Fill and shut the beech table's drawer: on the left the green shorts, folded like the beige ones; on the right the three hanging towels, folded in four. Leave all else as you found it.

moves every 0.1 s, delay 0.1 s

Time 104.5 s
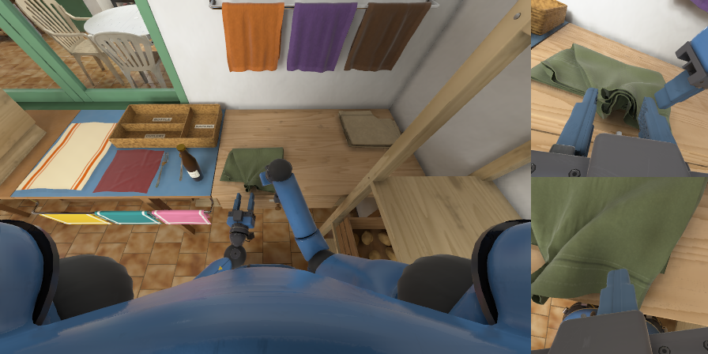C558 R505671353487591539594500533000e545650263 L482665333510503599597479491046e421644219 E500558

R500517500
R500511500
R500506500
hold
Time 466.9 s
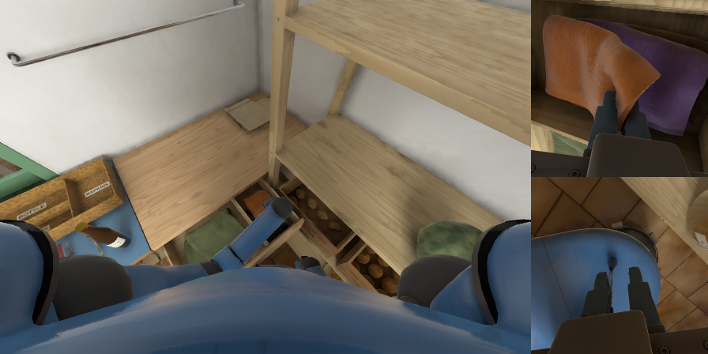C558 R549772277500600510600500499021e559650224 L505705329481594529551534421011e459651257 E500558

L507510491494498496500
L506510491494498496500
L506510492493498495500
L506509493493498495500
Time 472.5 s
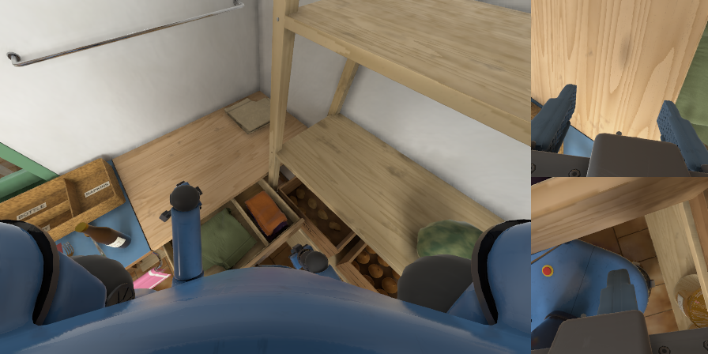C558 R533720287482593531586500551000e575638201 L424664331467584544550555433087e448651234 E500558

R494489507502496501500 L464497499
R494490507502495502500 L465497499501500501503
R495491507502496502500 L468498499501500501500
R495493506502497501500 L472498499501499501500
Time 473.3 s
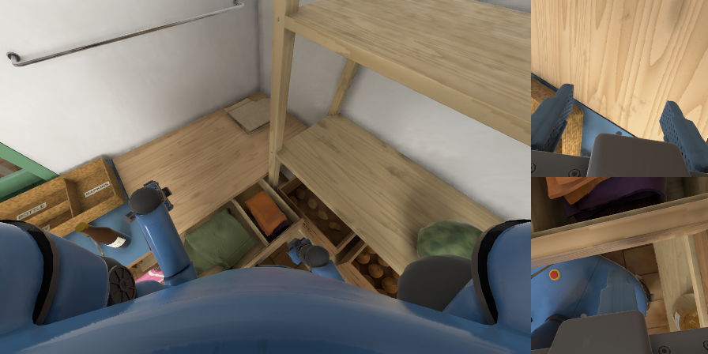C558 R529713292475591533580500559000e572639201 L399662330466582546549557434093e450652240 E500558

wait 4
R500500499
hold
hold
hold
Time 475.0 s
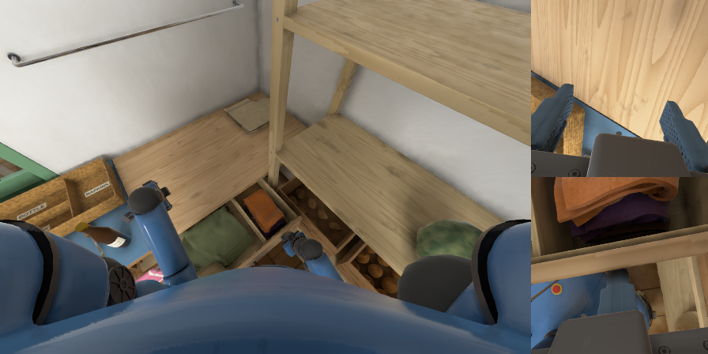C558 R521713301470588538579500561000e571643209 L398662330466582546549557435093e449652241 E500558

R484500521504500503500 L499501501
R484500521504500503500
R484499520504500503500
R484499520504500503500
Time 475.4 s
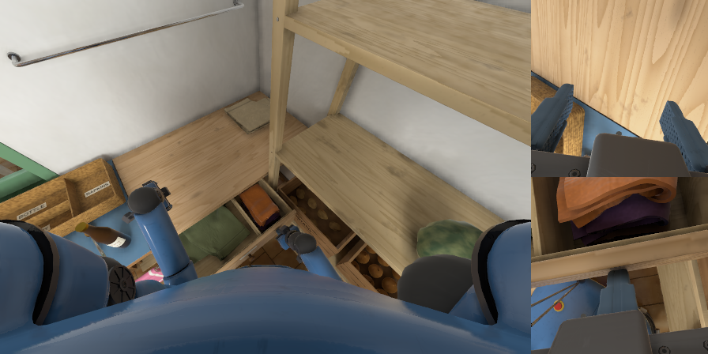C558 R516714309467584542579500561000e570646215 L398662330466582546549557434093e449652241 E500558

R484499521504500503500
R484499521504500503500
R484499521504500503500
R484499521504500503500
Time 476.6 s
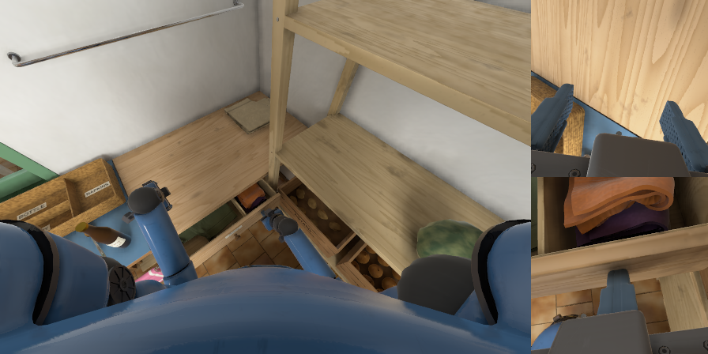C558 R497714332458573554579500561000e561651234 L398662330466582546549557435093e449652241 E500558

R485499520503500503500
R484499521503500502500
R484499521503500502500
R485499521503500503500
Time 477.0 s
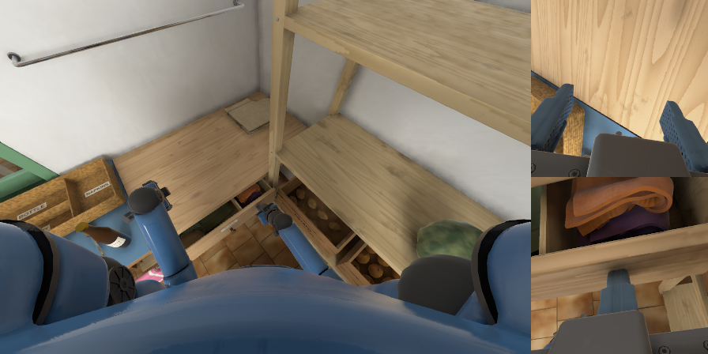C558 R491714340456569557579500562000e557652241 L398662330466582546549557435093e449652241 E500558

R485499520504500503500
R485499520504501502500
R485499520503501502500
R486499519502500502500
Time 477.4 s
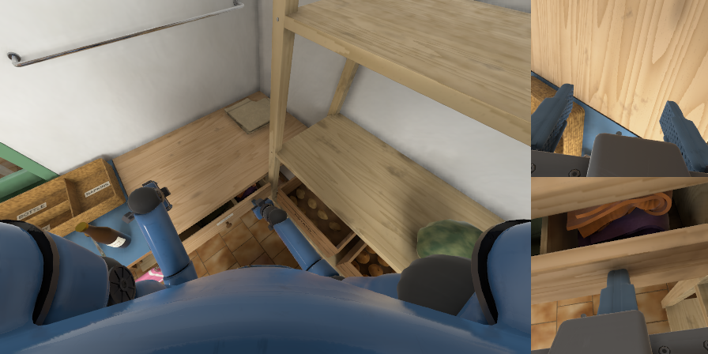C558 R486714347454566559579500562000e553652248 L398662330466582546549557434093e449652241 E500558

R488499517502500502500
R491499514502500502500
R493499511502500501500
R495499509
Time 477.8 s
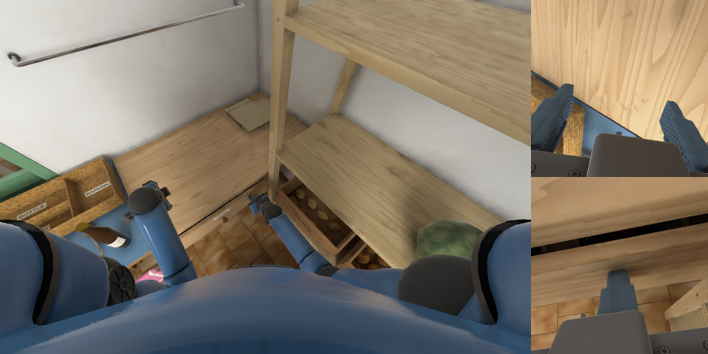C558 R481714353452563561579501562000e549651254 L398662330466582546549557434093e449652241 E500558

R495499509
R495499509
R495499508
R496499508
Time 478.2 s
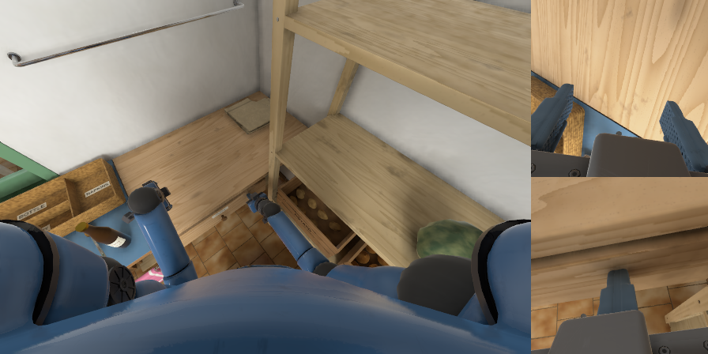C558 R479714356452562562579500562000e547651256 L398662330466582546549557435093e449652241 E500558

R496499508
R497499507
hold
R498499505
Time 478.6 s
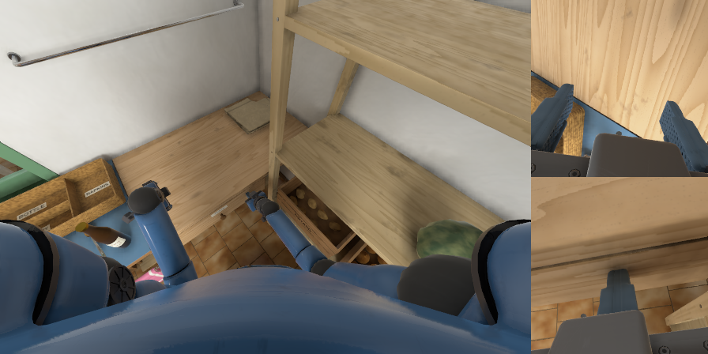C558 R478714358452562561579500562000e546651258 L398662330466582546549557435093e449652241 E500558

hold
hold
R499499504
hold
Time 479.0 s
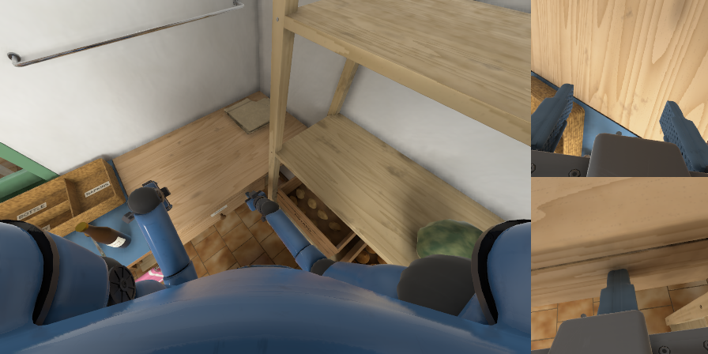C558 R478714358452562561579500562000e546651258 L398662330466582546549557435093e449652241 E500558

R498499505
R498499506
hold
hold
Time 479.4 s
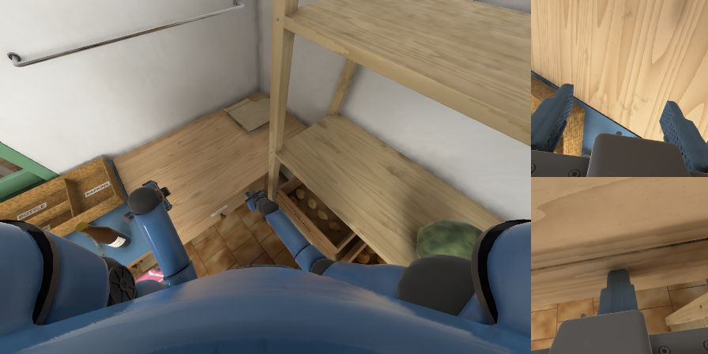C558 R477714358452562561579500562000e546651259 L398662330466582546549557435093e449652241 E500558

R500498502500501500510
R504498498500501500517
R509497490499500499500
R514497482498500498534
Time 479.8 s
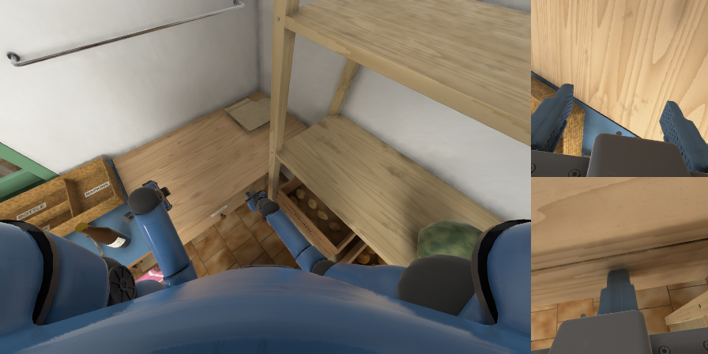C558 R479714356452563561579500561000e547651257 L398662330466582546549557434093e450652240 E500558

R516494478498500498500
R517493476498500498536
R517492477498500498500
R517491477497500498526
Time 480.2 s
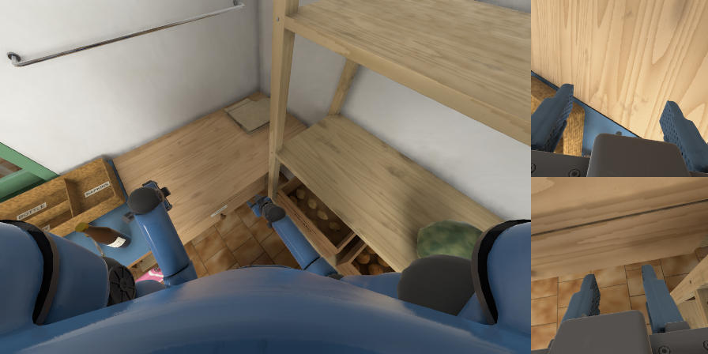C558 R485712348454566559579500561046e553652248 L398662330466582546549557434093e449652241 E500558

R516488477497500498500
R515486478498500498520
R513486480498500498500
R511488482498500499507
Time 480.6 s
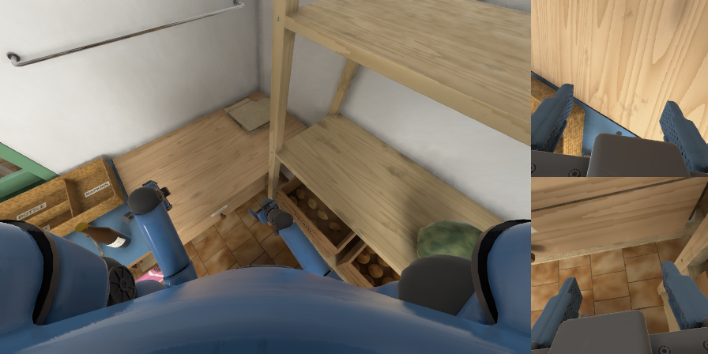C558 R492706338456570557579500561086e559652237 L398662330466582546549557434093e449652240 E500558

R507490487498500499500
R505493492
R503497496
R501499499
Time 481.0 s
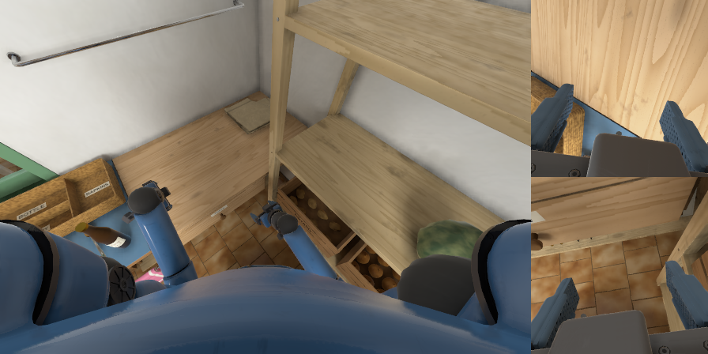C558 R496702332457572555579500561093e563651232 L398662330466582546549557434093e449652240 E500558

hold
hold
hold
hold
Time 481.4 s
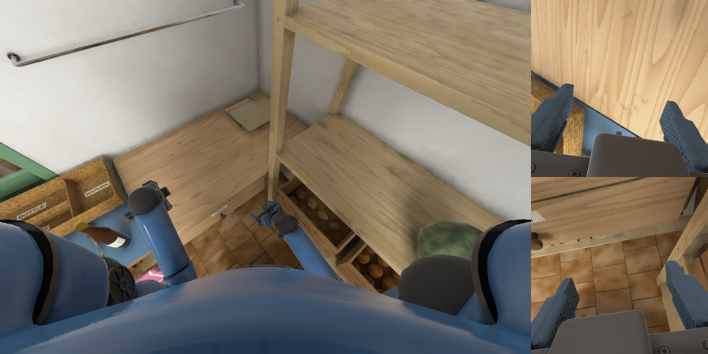C558 R496702331457572555579500561093e563651232 L398662330466582546549557434093e449652240 E500558

hold
hold
hold
hold
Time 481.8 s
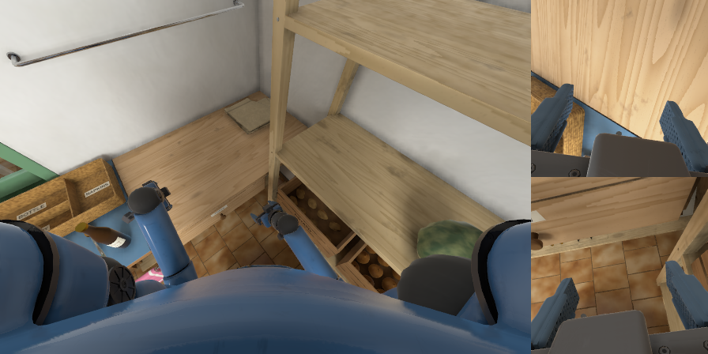C558 R496702332457572555579500561093e563651232 L398662330466582546549557434093e449652240 E500558

done
